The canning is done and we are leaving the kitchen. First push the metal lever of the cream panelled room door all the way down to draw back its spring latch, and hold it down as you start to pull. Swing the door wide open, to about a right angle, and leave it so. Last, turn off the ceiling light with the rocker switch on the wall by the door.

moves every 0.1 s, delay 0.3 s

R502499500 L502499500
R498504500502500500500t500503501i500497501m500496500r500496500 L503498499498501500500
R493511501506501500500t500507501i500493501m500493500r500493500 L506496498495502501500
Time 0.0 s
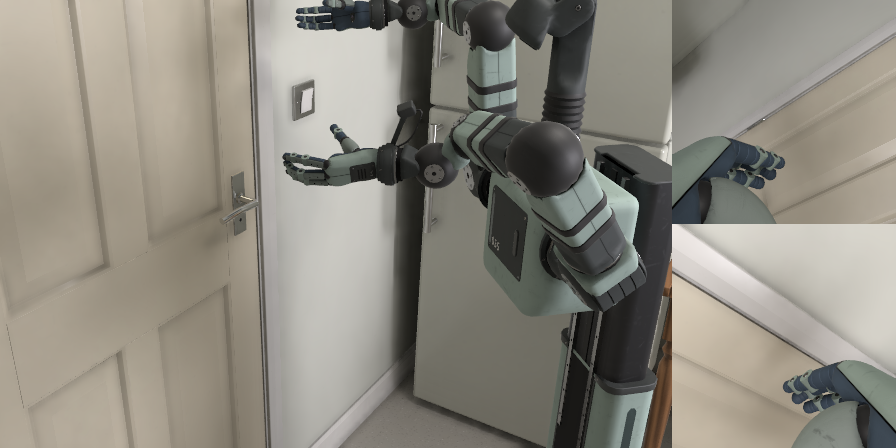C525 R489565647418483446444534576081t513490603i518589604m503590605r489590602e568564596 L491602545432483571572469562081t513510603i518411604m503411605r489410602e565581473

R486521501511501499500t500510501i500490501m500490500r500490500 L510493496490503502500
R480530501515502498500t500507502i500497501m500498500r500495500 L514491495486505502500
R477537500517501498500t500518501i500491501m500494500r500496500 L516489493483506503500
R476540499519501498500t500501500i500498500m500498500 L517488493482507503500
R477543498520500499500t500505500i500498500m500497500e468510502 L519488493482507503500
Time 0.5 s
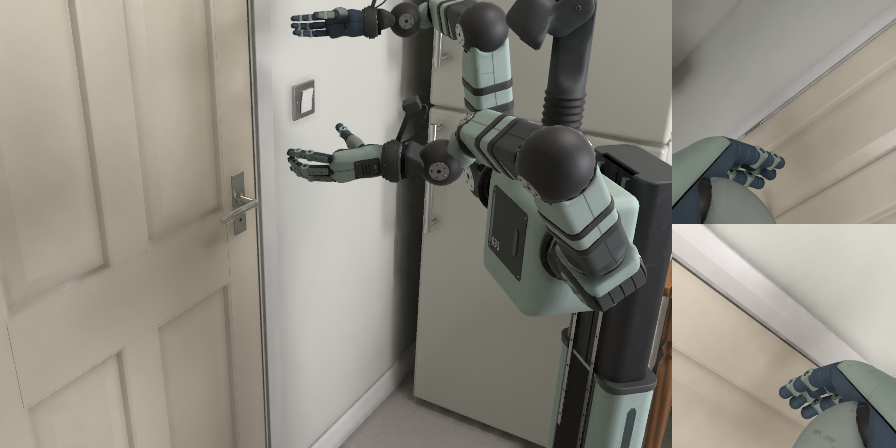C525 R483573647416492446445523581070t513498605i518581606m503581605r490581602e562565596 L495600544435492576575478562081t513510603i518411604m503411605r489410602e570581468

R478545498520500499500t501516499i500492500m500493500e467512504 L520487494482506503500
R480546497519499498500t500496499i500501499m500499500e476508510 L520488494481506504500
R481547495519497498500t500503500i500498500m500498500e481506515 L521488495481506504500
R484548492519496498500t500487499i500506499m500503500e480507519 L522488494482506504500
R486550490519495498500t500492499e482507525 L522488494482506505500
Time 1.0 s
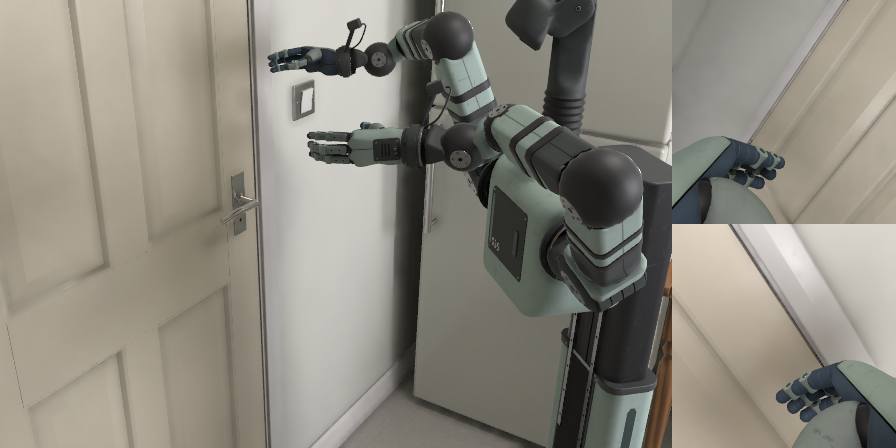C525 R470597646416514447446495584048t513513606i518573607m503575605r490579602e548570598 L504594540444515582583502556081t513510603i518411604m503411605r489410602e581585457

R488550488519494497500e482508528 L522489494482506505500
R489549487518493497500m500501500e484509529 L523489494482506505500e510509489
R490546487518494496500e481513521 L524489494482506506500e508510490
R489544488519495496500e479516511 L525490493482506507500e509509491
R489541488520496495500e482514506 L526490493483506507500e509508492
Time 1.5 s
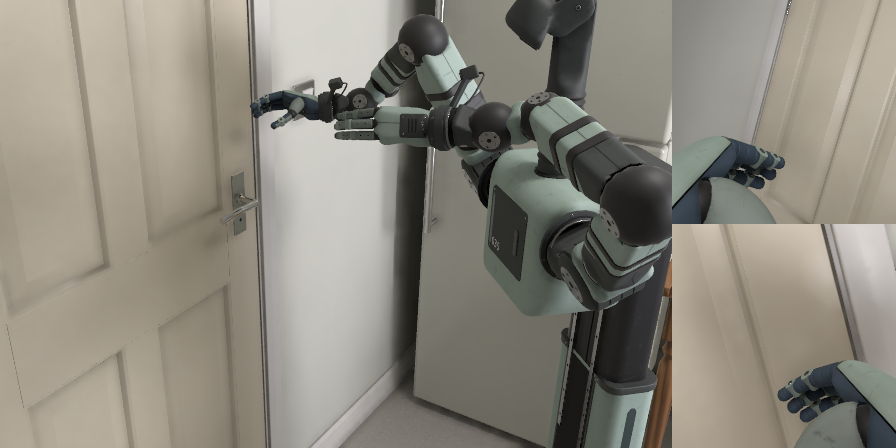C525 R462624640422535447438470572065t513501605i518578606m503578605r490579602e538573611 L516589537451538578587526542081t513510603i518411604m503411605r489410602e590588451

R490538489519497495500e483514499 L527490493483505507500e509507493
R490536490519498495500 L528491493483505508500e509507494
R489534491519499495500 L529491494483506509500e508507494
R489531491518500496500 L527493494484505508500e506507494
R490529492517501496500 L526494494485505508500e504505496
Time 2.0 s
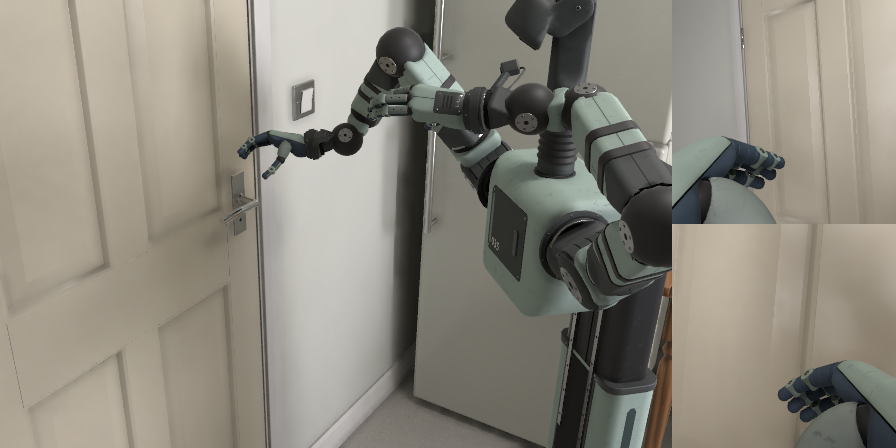C525 R456646635429558459430453554066t513500605i518578606m503578605r490579602e528581613 L529585534452556568585547521081t513510603i518411604m503411605r489410602e595592447

R492524494515501496500 L522495496487504507500e504505496
R495516496511501497500 L517497497491503505500e504503498
R498509498506501498500 L511498499495502503500
hold
hold
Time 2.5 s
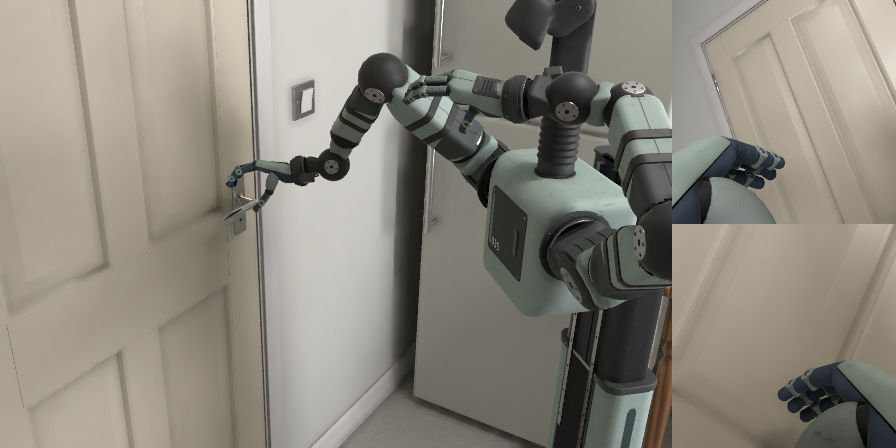C525 R451661631434571478427445540066t513500605i518578606m503578605r490579602e522589599 L540582530450565557579561501081t513510603i518411604m503411605r489410602e598595445

hold
hold
hold
hold
R503498501 L502499501
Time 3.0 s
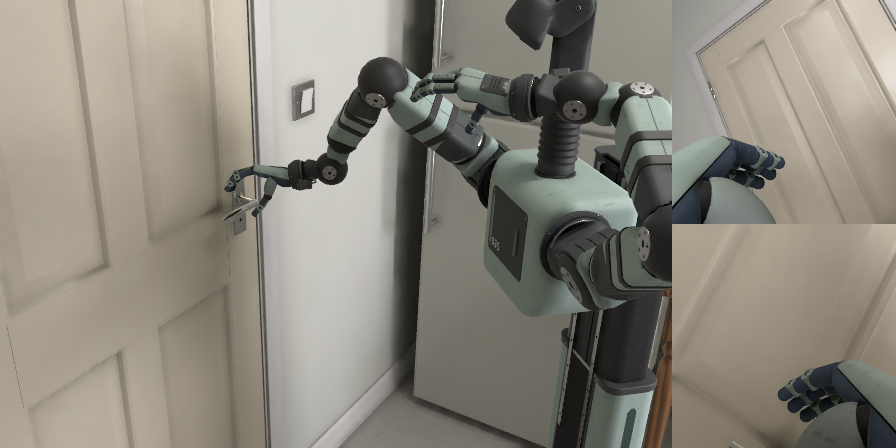C525 R450662631434572480427444539066t513500605i518578606m503578605r490579602e522589598 L541582530450565557579562499081t513510603i518411604m503411605r489410602e599595445

hold
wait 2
R500501501t500499500 L502500500499500500500
R496507500t500503500i500497500m500496500r500496500 L505499500497501501500
R490514500t500506500i500494500m500493500r500493500 L509498499496501503500
R486521501t500510500i500491500m500490500r500490500 L514498498493502504500
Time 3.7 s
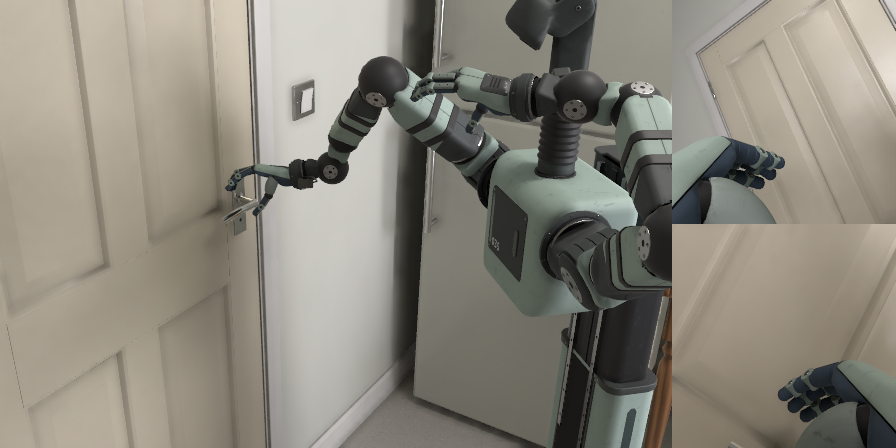C525 R451661631434572480427444540066t513500605i518578606m503578605r490579602e522589598 L541582530450565556579561499081t513510603i518411604m503411605r489410602e599595445

R484525502t500509500i500495500m500495500r500495500 L518498497491503505500
R485526502500501501500t500503500i500496500m500495500r500495500 L521497497489504507500
R488525501t500503500i500496500 L523497497488504508500
R491523500501500500500t500503500i500498500m500498500 L524498497487505508500
R494520500502500499500t501515498i500492499m500496499 L524498496487505508500
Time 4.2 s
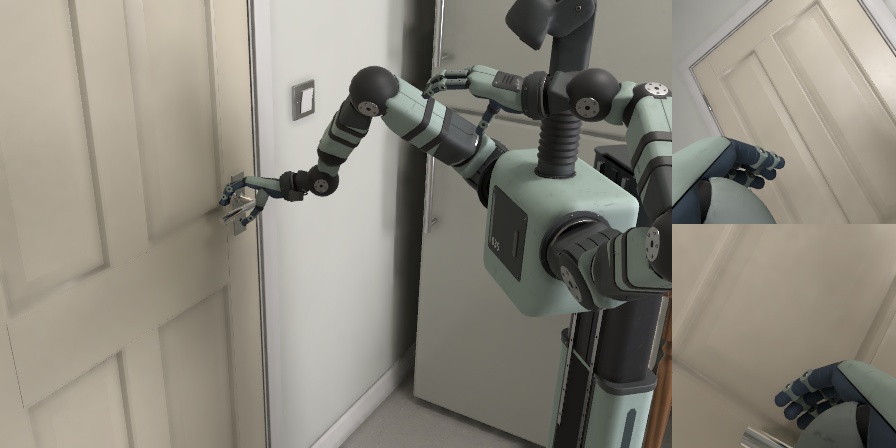C525 R444671631434572479427444540048t513510605i518570606m503569605r490570602e516597601 L547581529447568551575566489081t513510603i518411604m503411605r489410602e603596444

R498515501505500497500t500501500i500499500m500499500 L524499496488504508500
R501511502508499495500 L523499496489504507500
R504512503511499493500 L520500497490504506500
R504514504512499493500m500501500 L516500498492503505500
R504515505512498492500 L511500499494502504500
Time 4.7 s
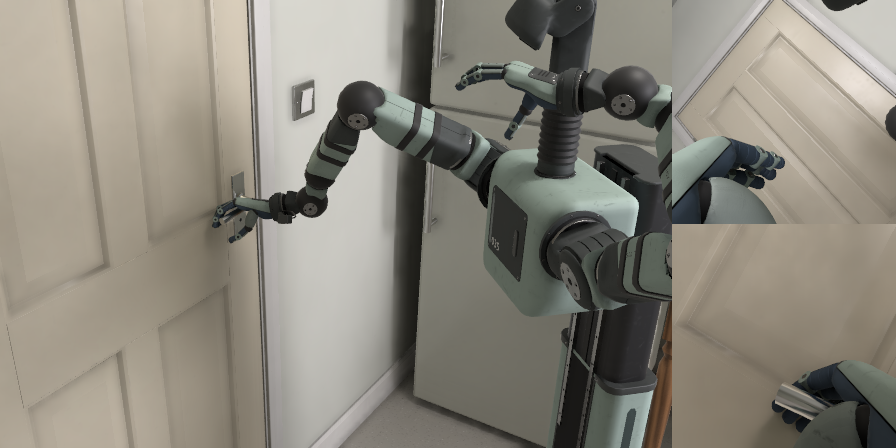C525 R440682632436575484426444537036t513517604i518565605m503566605r490568602e513602603 L559581527441570539563571468081t513510603i518411604m503411605r489410602e608599443

R504515506513498492500 L507500500496501502500
R505514507513499492500
R506514508512499492500e498510487 L501499502
R506514509512498491500
R507513509512498491500
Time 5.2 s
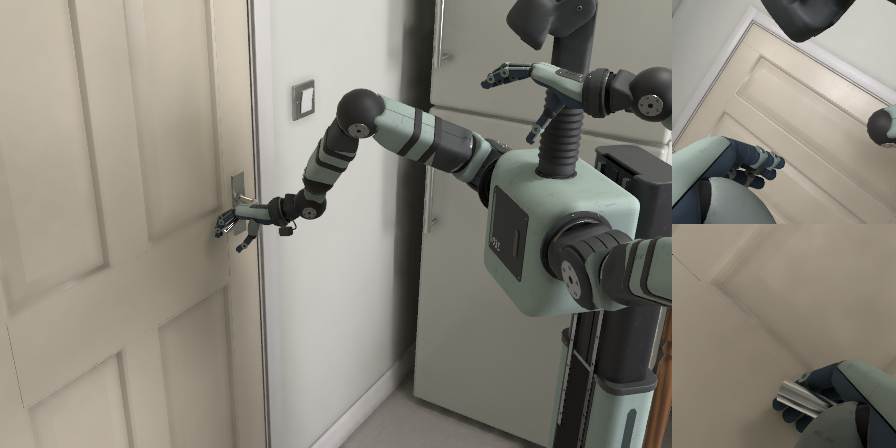C525 R442688634446584501418447522042t513512605i518567606m503567605r490568602e512605597 L565581525437570534556571457081t513510603i518411604m503411605r489410602e611601442

R507512510512499492500
R507512511511499492500
R507511510510499492500
R507510510508499493500
R506509509506499495500
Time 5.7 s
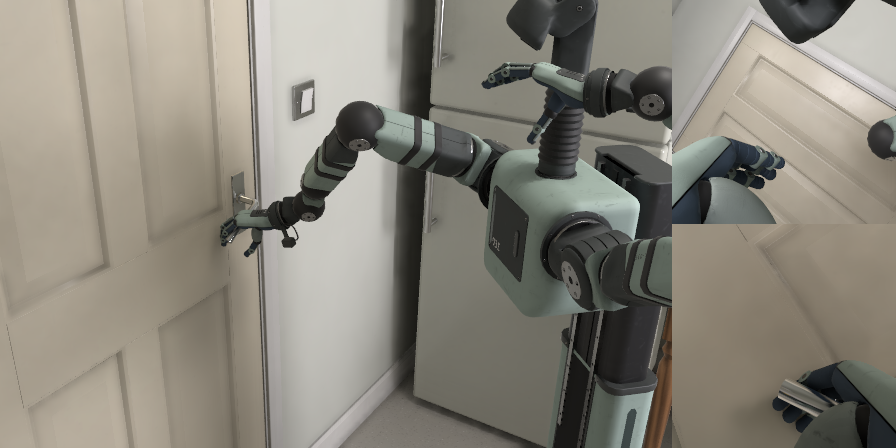C525 R445694638459589520410456508042t513512605i518567606m503567605r490568602e512610591 L565581525437570534557571457081t513510603i518411604m503411605r489410602e611600442

R506507508505499496500
hold
hold
R503505505
hold
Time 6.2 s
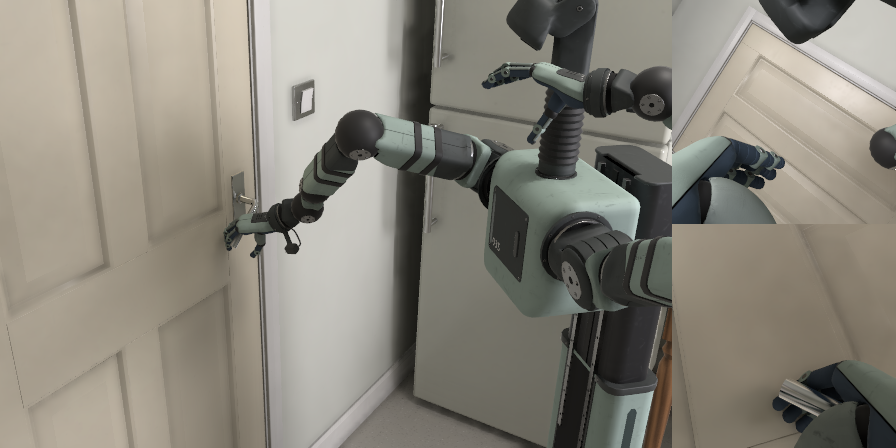C525 R447697641466589532406465500042t513512605i518567606m503567605r490568602e512612588 L565581525437570534557571457081t513510603i518411604m503411605r489410602e611600443

hold
Rr500499500
L500499504
L500499505
L500499505
hold
Ri500499500
L501500503
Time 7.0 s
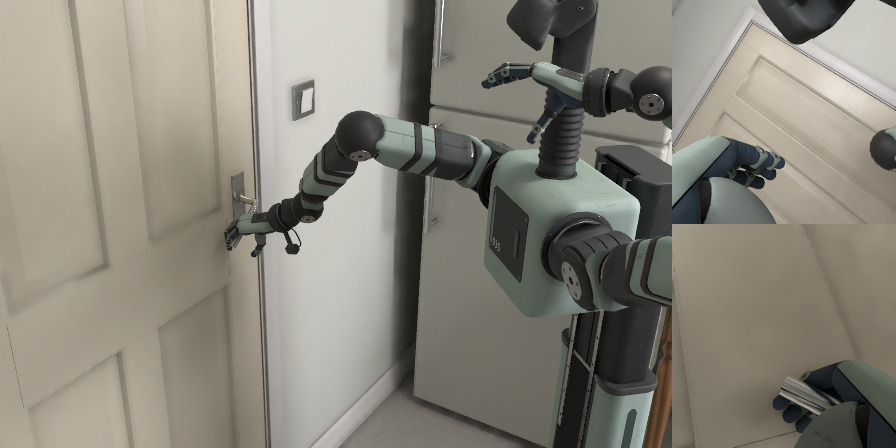C525 R447697642467588533406465500042t513512605i518567606m503567605r490567602e512612588 L565581525438570534557571457081t513510603i518411604m503411605r489410602e610600443

R504505504i500499499
R511505499499502499500
R518505494499504499500e505493493
R524504486499506499500e507486497
R527503482498507500500e508481501
R527502478496507502500i500498501e508481503
R524500477494507504500e507484505
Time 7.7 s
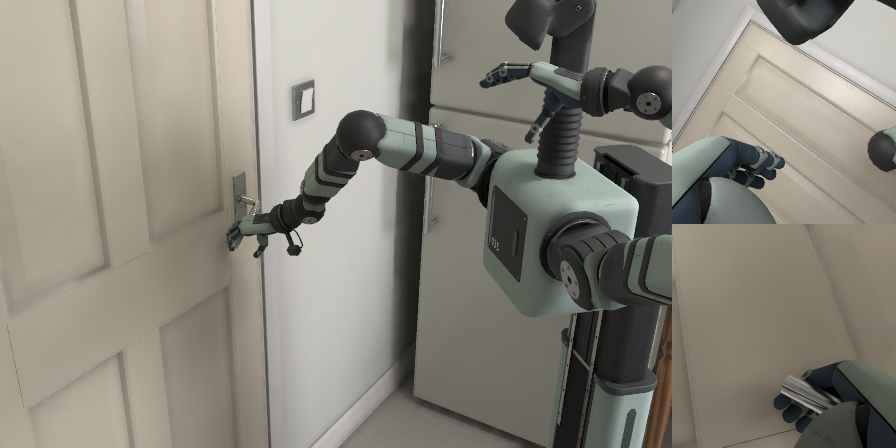C525 R450697639469589534406466503043t513512605i518567605m503567605r490567602e514608586 L564581526438571534557570457081t513510603i518411604m503411605r489410602e610600443

R519497476492507506500e506487504
R515494476490506508500e505492498
R513493476488505509500e504494499
R511491476487505510500r499500499e503496497
R509490478487505511500e503499493
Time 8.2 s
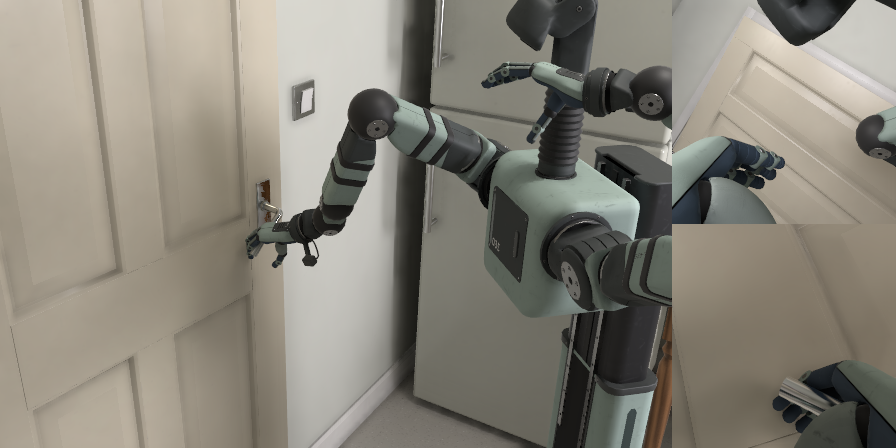C525 R462695627468589531409461517042t513512605i518567605m503567605r490567602e518600586 L565581526437570534557571457081t513510603i518411604m503411605r489410602e610600443

R507489480488504511500e501501495
R506490483488503510500e500502499
R505489485489503510500e498502501
R504489487489503509500r501500501e498504501
R504490488490502509500e498505495
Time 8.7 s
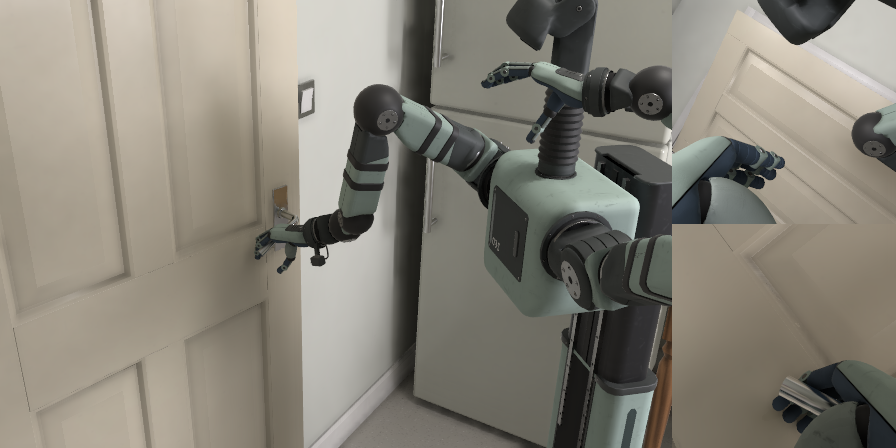C525 R466689613453587513420451535042t513512605i518566605m503567605r489567601e520598585 L565581526437570534557571457081t513510603i518411604m503411605r489410602e610600443

R504490490491502509500
R503490492491502508500
R501489494491501508500
R501489497492500508500
R503486499495500505500i500501500
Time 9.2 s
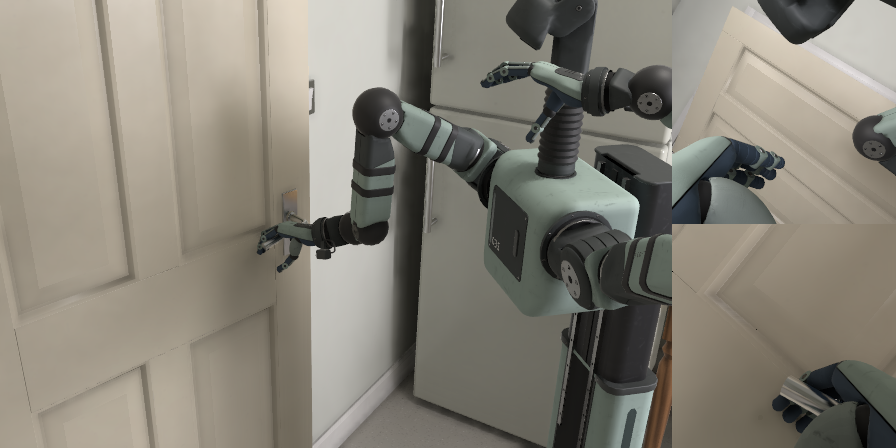C525 R467684607441581502429447546042t513512605i518566605m503567605r490567602e520600581 L565581526438571534557570457081t513510603i518411604m503411605r489410602e610600443

R507481500
R511475500501500500500
R515470498502500498500
R515465492502499497500
R514463484501497498500
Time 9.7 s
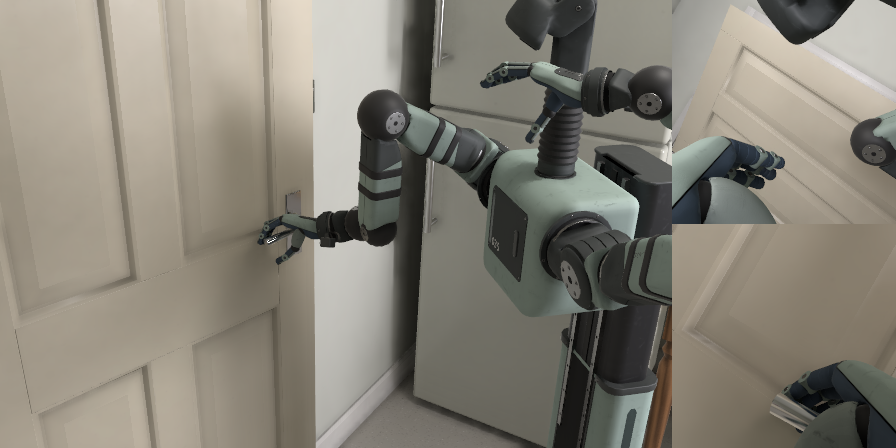C525 R469675605435576496433445551042t513512605i518566605m503567605r490567602e524595580 L565581526438571534557570457081t513510603i518411604m503411605r489410602e610600443

R510462475501494497500
R505461468502492496500e541459541
R501460463502490495500e539468544
R499461460502489495500e529479544
R498462458503488494500e512490547
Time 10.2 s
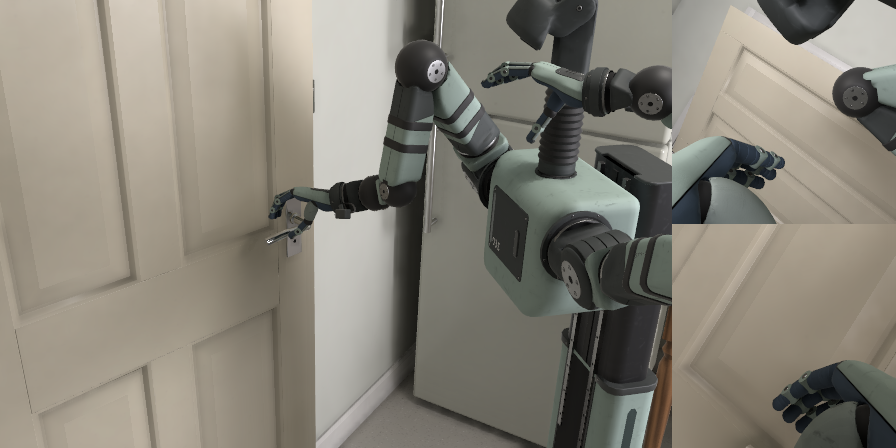C525 R475658596438579495428447545042t513512605i518567605m503567605r490567602e544573592 L565581526437570534557571457081t513510603i518411604m503411605r489410602e610600443

R497463458503487494500e497499549
R497464463500485495500e488507551
R499466470497483496500e484513554
R503471483494482497500e484520559
R506478496492483497500e485528563
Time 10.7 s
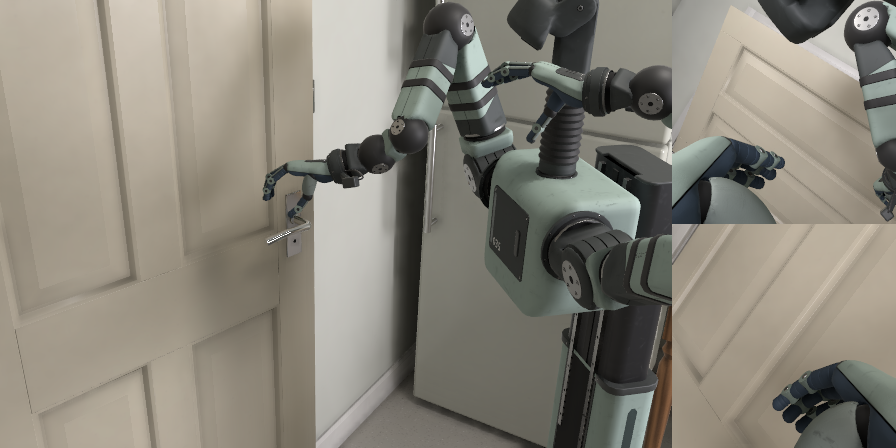C525 R475638574448585486416453526042t513512605i518567605m503567605r490567602e549568617 L565581526437570534557571457081t513510603i518411604m503411605r489410602e610600443

R508485508489484498500e487539567
R509491516487485498500e493546568
R511496523486486497500e499556567
R512498529486486497500e508563563
R516500537487486498500e520571560
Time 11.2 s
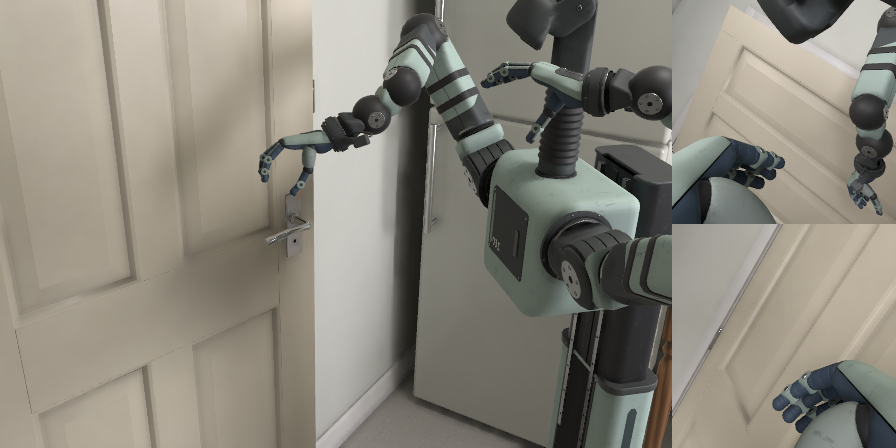C525 R477625568461583461409460505042t513512605i518567605m503567605r490567602e542584650 L565581526437570534556571457081t513510603i518411604m503411605r489410602e610600443

R520500544489486499500e528577552
R523501549492488501500e533578540
R525501551496489503500
R526501551499491506500
R526501551501493508500e535557508
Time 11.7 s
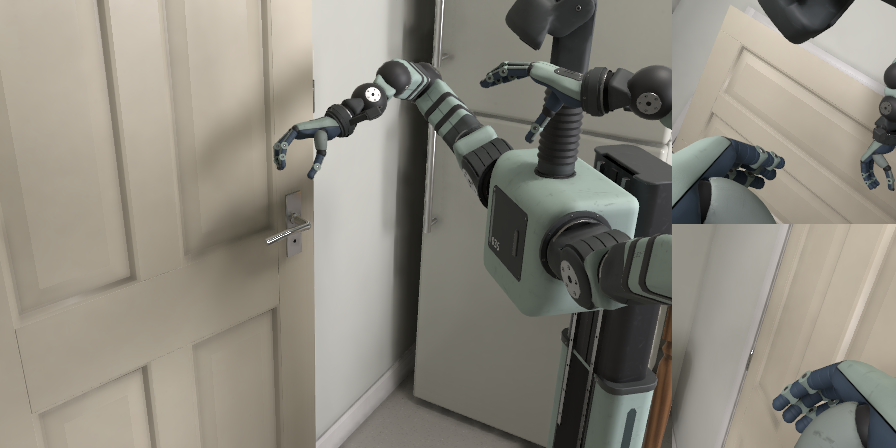C525 R486625589478572434408462489042t513512605i518567605m503567605r490567602e552621679 L565581526438571534557570457081t513510603i518411604m503411605r489410602e610600443

R527502551503495510500e534549502
R527502552505496512500e533542498
R526501551506496514500e531537495
R524500552506496515500e530528494
R519500553505497515500
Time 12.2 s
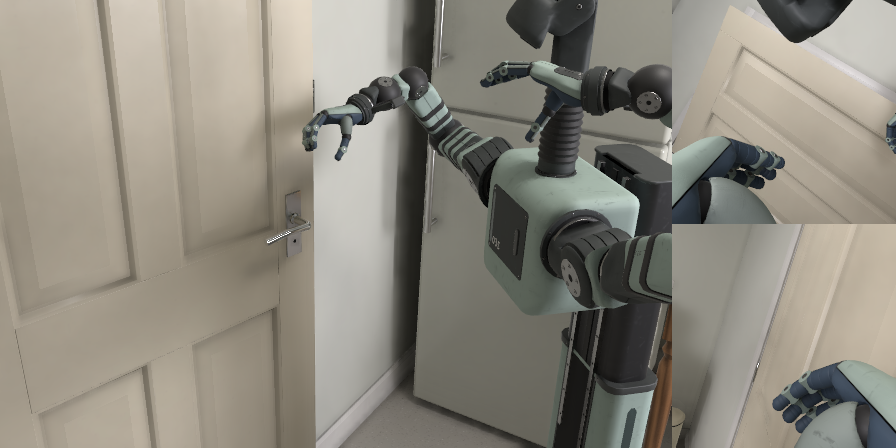C525 R499626616474570433418448478042t513512605i518567605m503567605r490567602e570651683 L565581526438571534557570457081t513510603i518411604m503411605r489410602e610600443

R514499554504497514500
R503496554504496513500e516495500
R492494553504496512500e509482505
R477491546503498508500
R465489538502500504500
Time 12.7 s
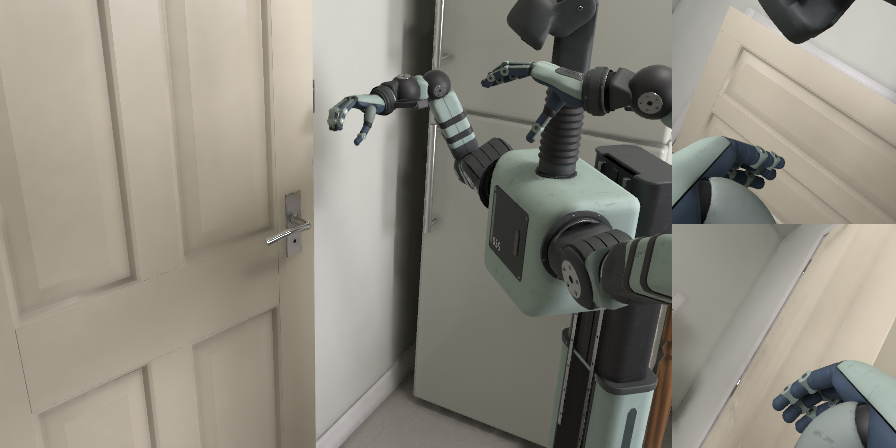C525 R507626642461566436434431469042t513512605i518567605m503567605r490567602e583660681 L565581526437571533557570457081t513510603i518411604m503411605r489410602e610600443

R455487528
R450486518501500498500
R450484504501497498500
R456484492501495499500
R470486484502494500500
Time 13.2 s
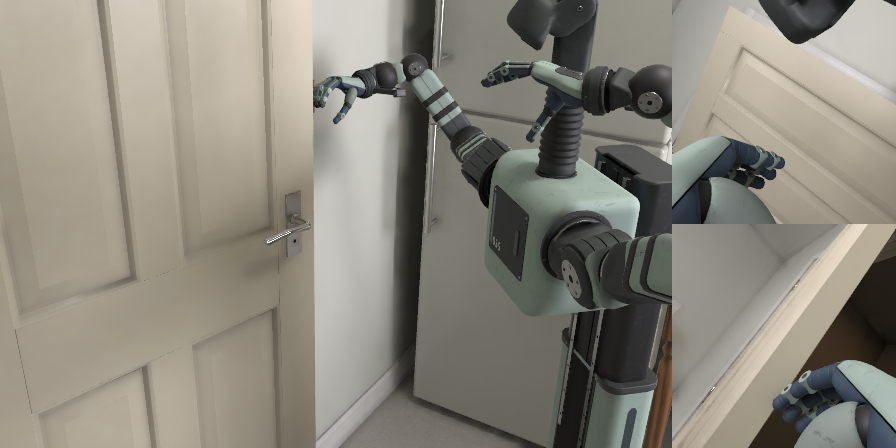C525 R490620663456564437442426465042t513512605i518567605m503567605r490567602e572642684 L565581527437571533557570457081t513510603i518411604m503411605r489410602e610600443

R485490483502494500500
R495494489
hold
R502499499
hold
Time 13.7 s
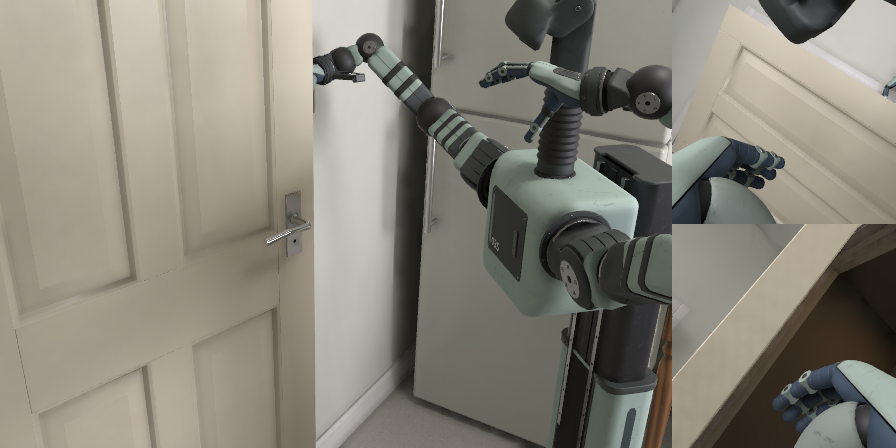C525 R474614658463566435445428458042t513512605i518567605m503567605r490567602e556630681 L565581526438571533557570457081t513510603i518411604m503411605r489410602e610600443

hold
hold
hold
hold
R502499498
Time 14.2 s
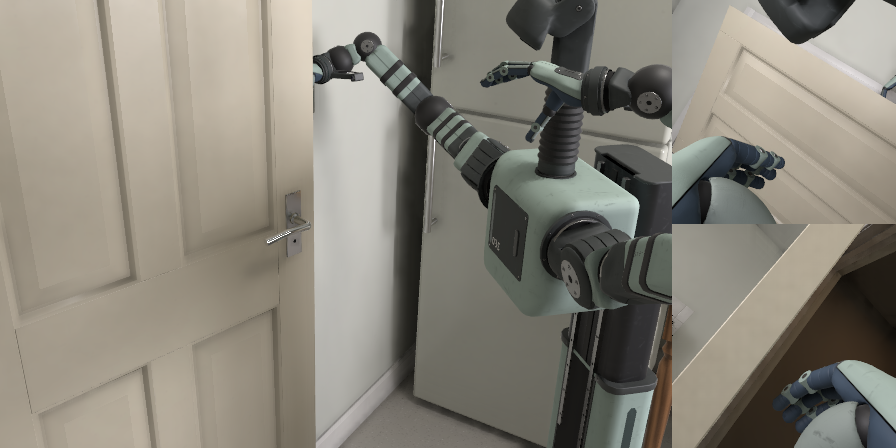C525 R474614658463566435445428458042t513512605i518567605m503567605r490567602e556630681 L565581526438571533557570457081t513510603i518411604m503411605r489410602e610600443

hold
hold
hold
R500496490500497500500t500497500i500503500m500503500r500503500
R499494481500494501500t500493500i500507500m500507500r500507500
R499494475501492502500t500490500i500510500m500510500r500510500
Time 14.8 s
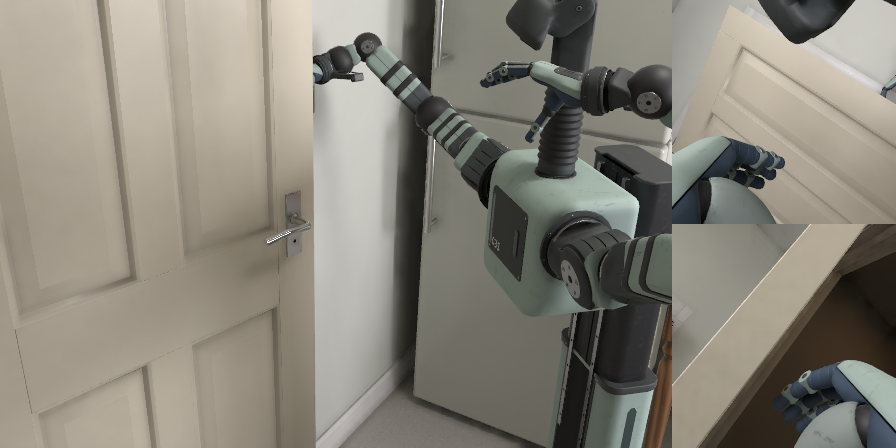C525 R474614658463566435445428458042t513512605i518567605m503567605r490567602e557631681 L565581526438571533557570457081t513510603i518411604m503411605r489410602e610600443

R502495475501492502500t500489500i500511500m500511500r500511500
R509496476502492502500t500488500i500511500m500511500r500511500
R516497479502492501500t500489499i500510500m500511500r500509500
R524497475503491502500t500491498i502509499m500510500r500510500
R529497470503489503500i503510497
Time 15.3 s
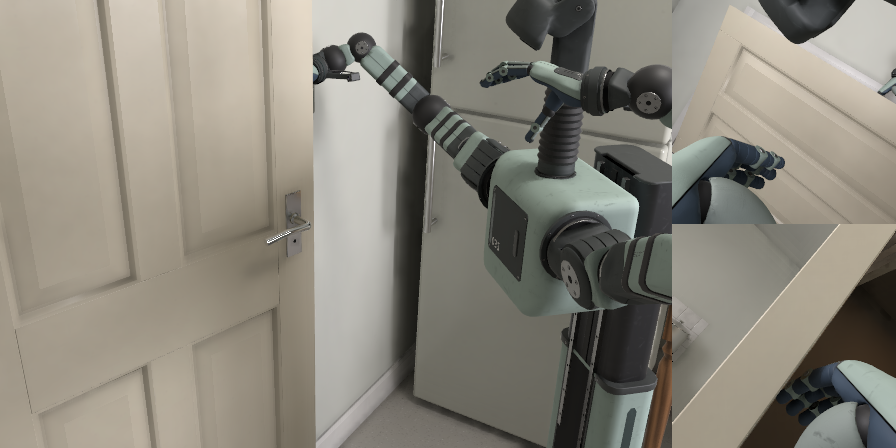C525 R474612647470566432452428451068t512499605i515579606m503580605r490580603e555630681 L564581526438571533557570457081t513510603i518411604m503411605r489410602e610600443

R534497463504487503500i503509497
R536497457504486503500i504508497
R537498453504486504500
R536499452503487504500i505504499
R534499452503488503500
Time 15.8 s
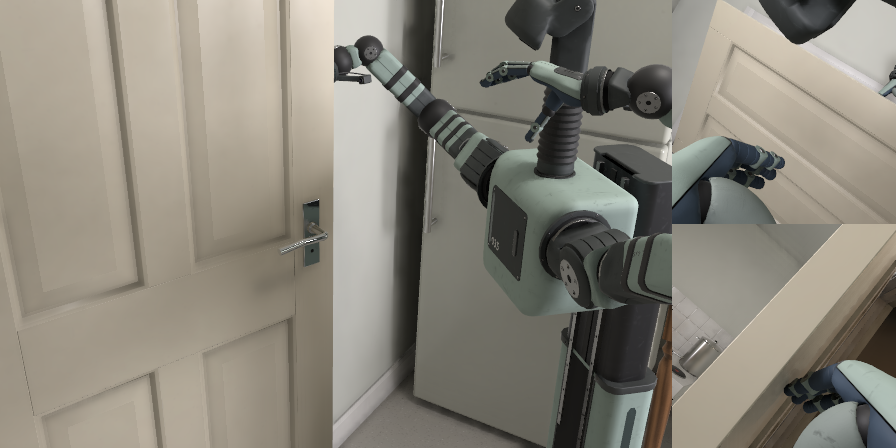C525 R487612633480569431463429440081t512490603i515589604m503590606r489590602e560633683 L565581526438571533557570457081t513510603i518411604m503411605r489410602e610600443

R531499452503489503500i502501499
R528499450502490502500i499497501
R527499448502490502500i498496501
R526499447502491502500i498497501
R524499446501492503500i499498501
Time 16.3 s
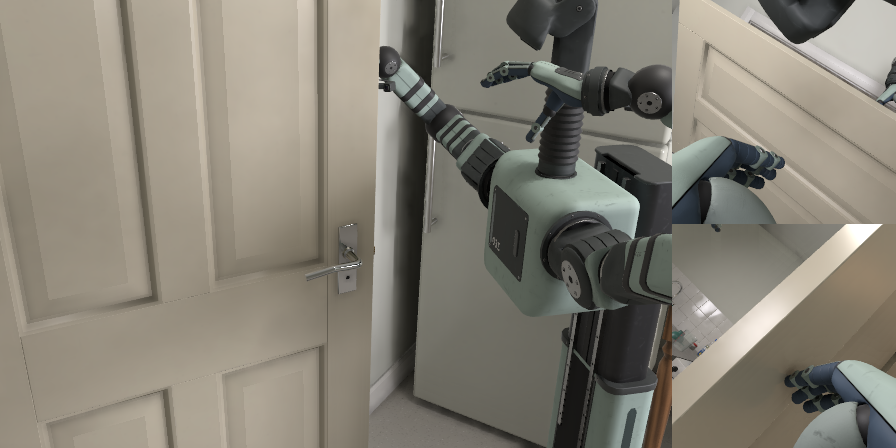C525 R507611606492573432484432429081t512490603i520592603m503590606r489591602e562635683 L565581526438571533557570457081t513510603i518411604m503411605r489410602e610600443

R522499445501493502500i500499501
R521499445501493502500
R519499444501494502500
R517499444501495501500
R515499443501496501500i500501500
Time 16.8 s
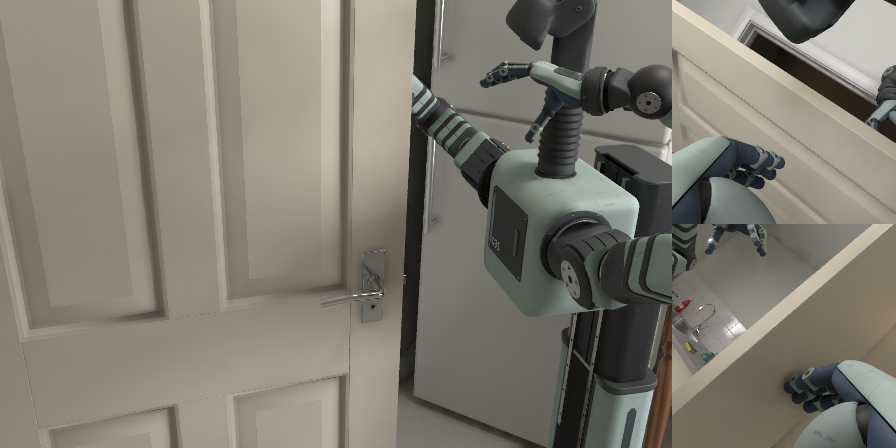C525 R518611581498575434495434425081t512490603i517588604m503590606r489591602e553627680 L565581526438571533557570457081t513510603i518411604m503411605r489410602e610600443

R513500443500497501500e462471469
R512500443500498501500i501502499
R511500444500498500500 L500500501500501501500
R508499450 L491500504497500502500
R506499458500499500500 L481500508493500504500
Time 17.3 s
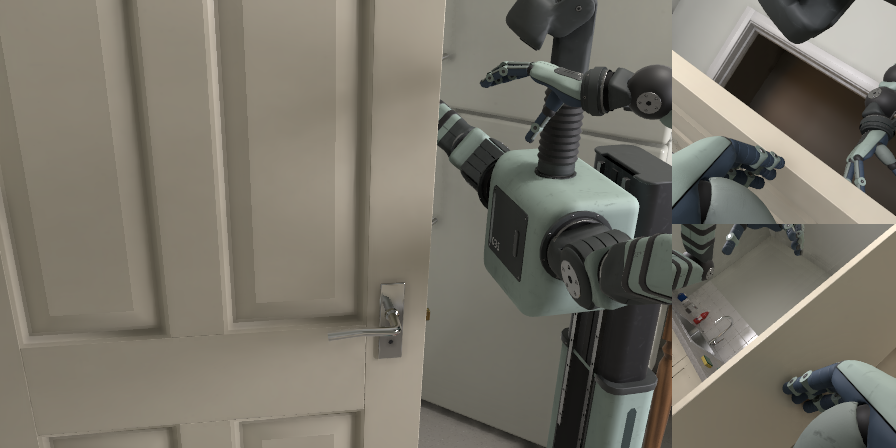C525 R526611551502576435502435424081t512490603i517588605m503589606r489591602e534611665 L565581526437571533557570457081t513510603i518411604m503411605r489410602e610600443

R504499468i500503499 L467501513488499506500
R502499477 L457502514485497507500e477477514
R499499489500501500500 L456501504486493505500e478479514
R497499500500502500500 L462499491490490503500
R492498514499505499500 L480499478495491503500
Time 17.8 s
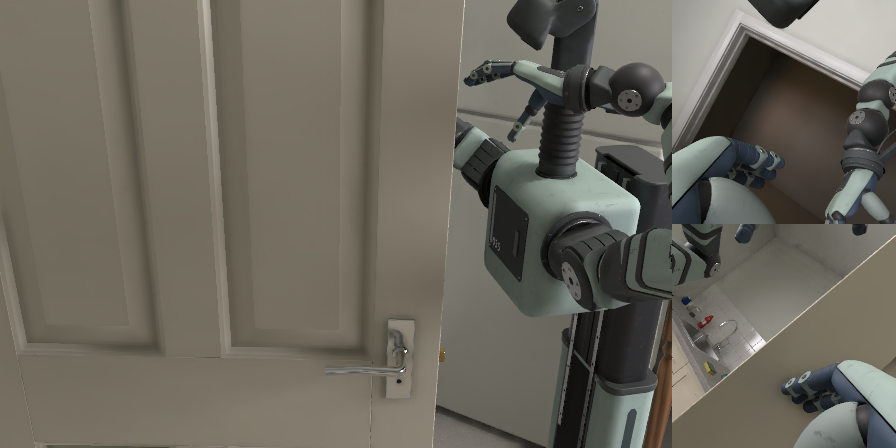C525 R530611527504576436504436424081t512490603i518587605m503590606r489591602e524601647 L551581529432570522552567447081t513510603i518411604m503411605r489410602e604593447

R487497528499508499500 L496500469498494504500
R481497540499510499500e518519536 L504501465500496504500
R478497547498511499500 L504501465501496503500
R477499552498513499500 L501501466501496503500
R478499554499513500500 L499501466501495503500
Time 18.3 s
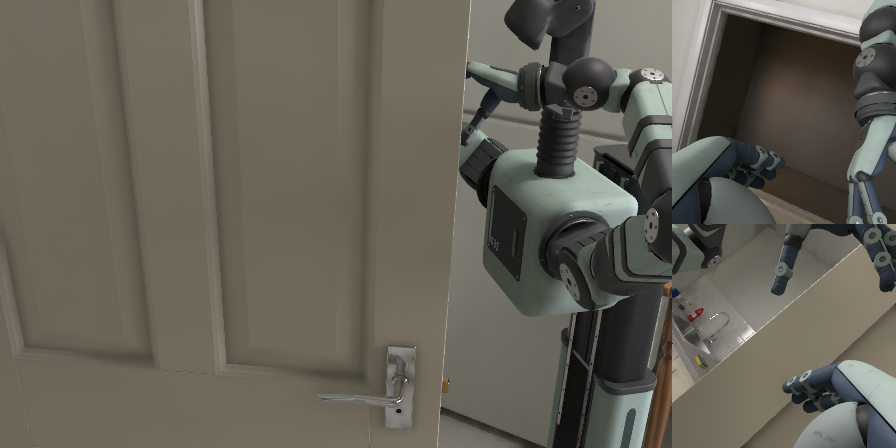C525 R525611534499576435496435424081t512490603i518588605m503590606r489591602e528604656 L541581519427568506555565447081t513510603i518411604m503411605r489410602e603595445

R480500555499514500500 L500501465501495503500
R482500554499514499500 L500501465501495502500
R484501554499514499500 L499501464501495502500
R485502555499514500500 L497500463501495502500
R487504555500515500500 L496500462502495502500
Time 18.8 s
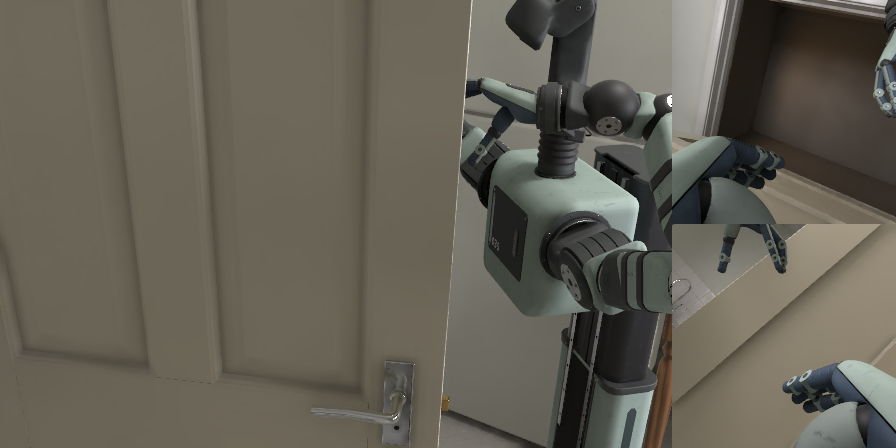C525 R511610564483573434476432430081t512490603i518588605m503590606r489591602e545618674 L541582498423563501556569454081t513510603i518411604m503411605r489410602e609609438

R489504556500515500500 L495501461503494502500
R490505556500515500500 L494501460503493502500
R492505554500516501500 L493501455504492501500r498501501
R494506552500516501500 L492501455505492501500r497501501
R495507553500516500500e526524502 L491501457506491501500
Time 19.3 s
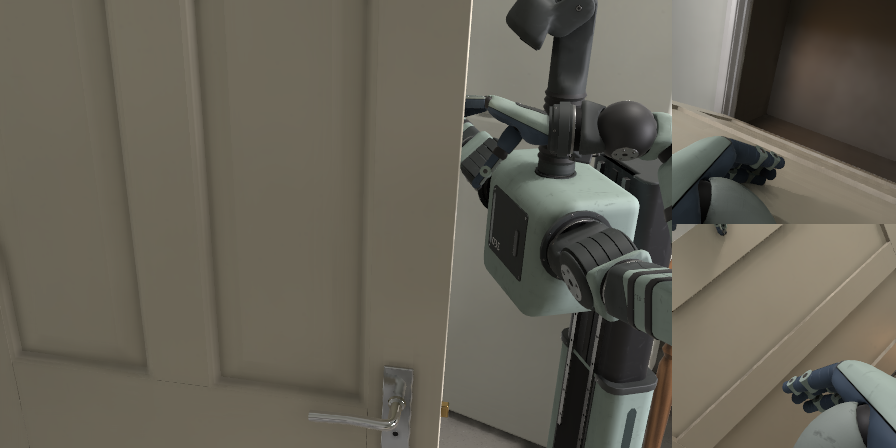C525 R503612591468572439460431440081t512490603i518588605m503590606r489591602e561634683 L539582481421561496557572460081t513510603i518411604m504410605r492409602e613620435

R497508556500516500500 L490500460506491501500r497502500
R499509557500516501500 L489499462506491500500r498503500
R500509557500516501500 L487499463506491500500r500501500
R501510555501516501500 L486499464507490500500r501499500
R502510554501516501500 L486499466507490500500
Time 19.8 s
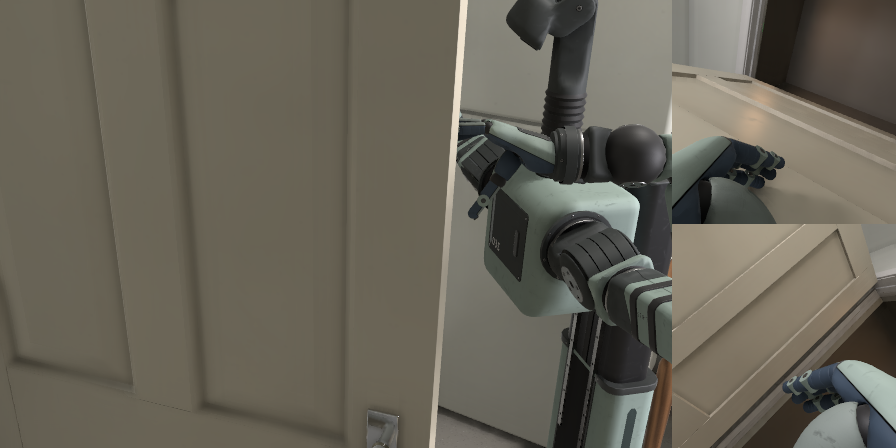C525 R498616623449571451444430456081t512490603i518588605m503590606r489591602e574648684 L533583456421561489561576478081t513510603i518411604m503410605r488411602e614626434

R503511555501517500500 L486499469507491500500
R505512555501517500500 L487499473506493500500
R507512554501517501500 L488499477505494500500
R508513555501517501500 L491499482505494501500
R508514554501516500500 L494499487504495501500
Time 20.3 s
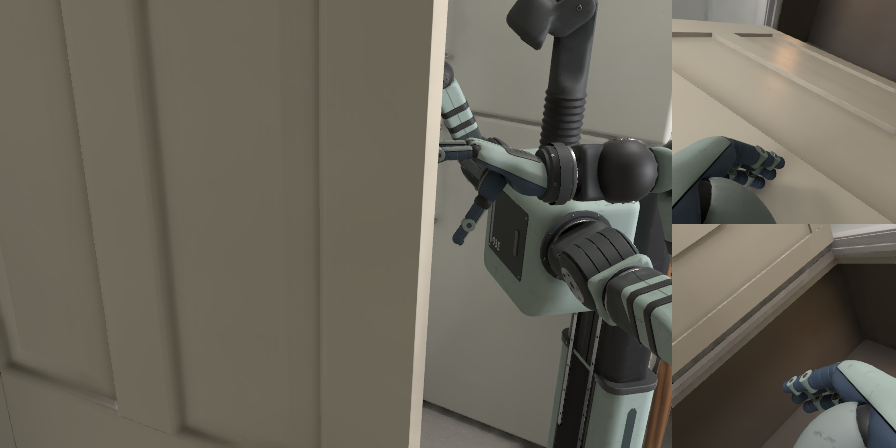C525 R498622650437571467435430472081t512490603i518588605m503590606r489591602e584656682 L526582440423562485564577495081t513510603i518411604m503410605r490410602e612625434

R509514554501516500500 L496500492502497500500
R510514553502516500500 L500501497501499500500
R510513549502516500500 L507505505501499500500
R510512543501514500500 L515509513
R509509533501510500500 L522513520
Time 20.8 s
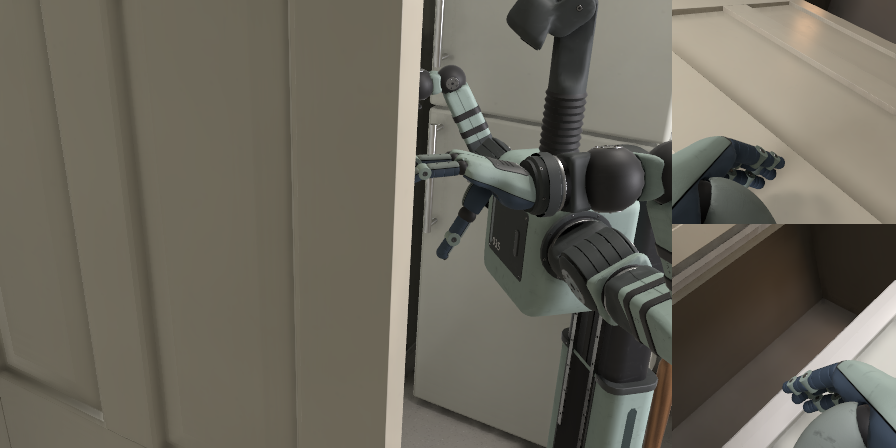C525 R501629680430570488430429491081t512490603i518588605m503590606r489591602e593661679 L522583432424563483563577505081t513510603i518411604m503410605r490410602e611624434

R506506522501507500500 L525515524
R503502511 L521513521
L514509514
L507505506
hold
